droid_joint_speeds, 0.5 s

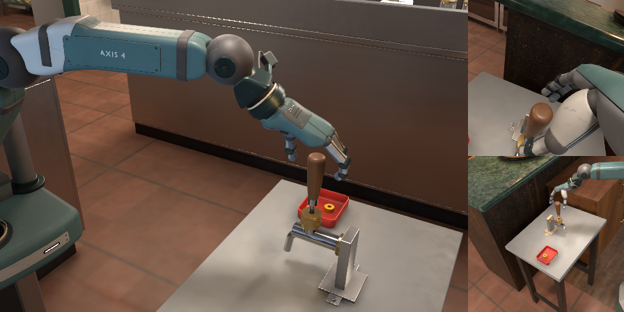R joints -32 25 69 43 35, 623 383 1086, -3 39 -92, 100 8 0, 77, tips 15 1 125, 24 93 126, 6 93 126. Torso joints 487. Camera 968 -238 1490, -57 66 -49, 76 65 -1

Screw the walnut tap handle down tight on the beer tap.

[-0.04, 0.26, -0.54, 0.47, -0.98, 0.10, 0.000, 0.000, 0.000, 0.000, 0.000, 0.000, 0.000, 0.000, 0.000, 0.000]
